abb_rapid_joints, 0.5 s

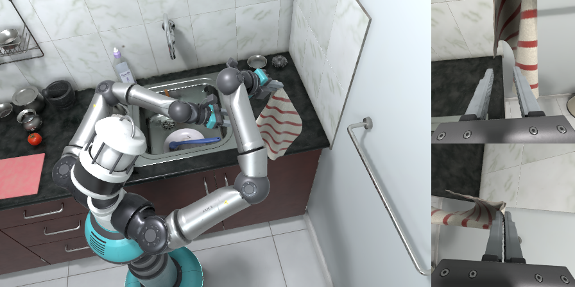R joints 119 40 -75 84 -115 97 -22, 547 -239 601, 75 -21 -63, 50 -45 74, 2. L joints 106 21 -93 105 -126 45 61, 495 -148 437, 63 -63 -45, -71 -71 0, 34. Torso joints 179. Camera -148 -586 1394, 43 39 -81, 57 -81 -9
T_ROB_R: MoveAbsJ [118.7,40.4,-74.6,83.6,-115.2,97.4,-22.1], vmax, fine, tool0;
T_ROB_R: g_MoveTo 2.4;
T_ROB_L: MoveAbsJ [105.7,21.4,-92.7,104.7,-125.9,44.8,60.5], vmax, fine, tool0;
T_ROB_L: g_MoveTo 34.1;
Set_torso [179.0];

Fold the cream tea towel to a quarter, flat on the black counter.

T_ROB_R: MoveAbsJ [119.8,38.6,-75.5,80.5,-114.1,99.2,-27.8], vmax, fine, tool0;
T_ROB_R: g_MoveTo 0.5;
